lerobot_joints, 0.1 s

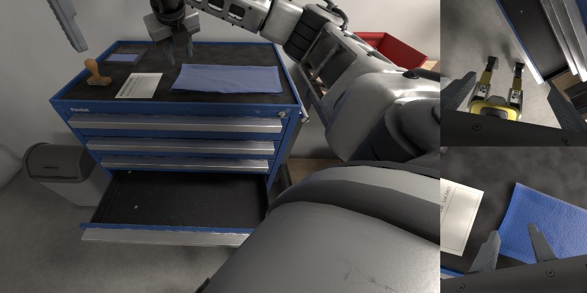R joints 89 49 -70 89 -119 100 45, 560 -335 1048, 37 -29 -88, -25 -95 20, 43. L joints 136 8 -95 83 -45 98 -104, 340 -27 1197, 0 0 -100, 0 -100 0, 110. Torso joints 387. Camera 98 -54 1258, 49 -46 -74, -68 -73 0
{"right_j1.pos": 88.6, "right_j2.pos": 49.1, "right_j3.pos": -70.5, "right_j4.pos": 89.1, "right_j5.pos": -119.1, "right_j6.pos": 100.4, "right_j7.pos": 44.6, "right_grip.pos": 39, "left_j1.pos": 135.9, "left_j2.pos": 8.1, "left_j3.pos": -94.5, "left_j4.pos": 82.8, "left_j5.pos": -45.1, "left_j6.pos": 97.7, "left_j7.pos": -104.0, "left_grip.pos": 100, "t1.pos": 386.6}

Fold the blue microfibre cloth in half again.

{"right_j1.pos": 89.1, "right_j2.pos": 45.6, "right_j3.pos": -70.9, "right_j4.pos": 85.1, "right_j5.pos": -120.6, "right_j6.pos": 104.1, "right_j7.pos": 52.7, "right_grip.pos": 41, "left_j1.pos": 135.9, "left_j2.pos": 8.1, "left_j3.pos": -94.5, "left_j4.pos": 82.8, "left_j5.pos": -45.1, "left_j6.pos": 97.7, "left_j7.pos": -104.0, "left_grip.pos": 100, "t1.pos": 386.6}
